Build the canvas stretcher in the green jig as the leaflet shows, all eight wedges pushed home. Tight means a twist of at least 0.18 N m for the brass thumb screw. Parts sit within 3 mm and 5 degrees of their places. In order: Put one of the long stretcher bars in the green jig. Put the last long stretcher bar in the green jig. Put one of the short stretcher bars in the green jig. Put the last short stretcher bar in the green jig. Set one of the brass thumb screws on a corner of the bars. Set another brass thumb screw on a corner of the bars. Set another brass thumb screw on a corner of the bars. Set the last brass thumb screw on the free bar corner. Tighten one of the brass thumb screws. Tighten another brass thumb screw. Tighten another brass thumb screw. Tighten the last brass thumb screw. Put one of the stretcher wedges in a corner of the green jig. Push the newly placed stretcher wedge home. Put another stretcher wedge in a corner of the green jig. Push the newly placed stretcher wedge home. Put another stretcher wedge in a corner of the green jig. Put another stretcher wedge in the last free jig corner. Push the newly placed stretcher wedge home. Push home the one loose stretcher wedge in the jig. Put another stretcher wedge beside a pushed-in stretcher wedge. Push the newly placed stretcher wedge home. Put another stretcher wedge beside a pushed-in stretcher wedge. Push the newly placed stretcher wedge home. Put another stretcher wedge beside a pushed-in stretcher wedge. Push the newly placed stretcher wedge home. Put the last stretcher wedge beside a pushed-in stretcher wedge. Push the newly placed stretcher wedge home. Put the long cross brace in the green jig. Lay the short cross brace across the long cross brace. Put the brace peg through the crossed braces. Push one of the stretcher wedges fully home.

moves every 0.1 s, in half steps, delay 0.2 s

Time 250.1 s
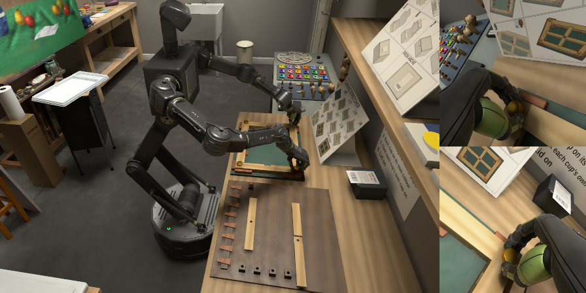C538 R578718494500600501599500483019t515531624i524564626m506565625r490540561l479540555e491649456 L592716583499600501419500442018t516467623i524434625m506432625r490460561l479461555e526659629

R500498502500610500500r500501497l500501498e553520584 L496498501500614500500t501483494r500499497l500499498e479478588
R500498500498606500500 L496498501500612500500e484464570
R500498500498590500500r500501498l500501498 L496496501498596500500
R500498500500574500500 L496496501498576502500m500509497r499499499l500499499
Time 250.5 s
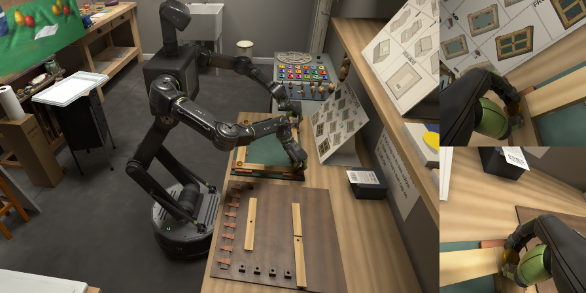C538 R578717494501600500557499418019t515531624i524563626m506565625r490541558l478541553e501653471 L591716583500600502402500521018t515467623i523435625m506432625r491459557l479460552e522654648

R500498498500564500500r500501498 L498498500500568500500
R498498500500552500500 L498496500500556500500
R496498499500528500500 L498496500498530500500r500498499l500499499
hold
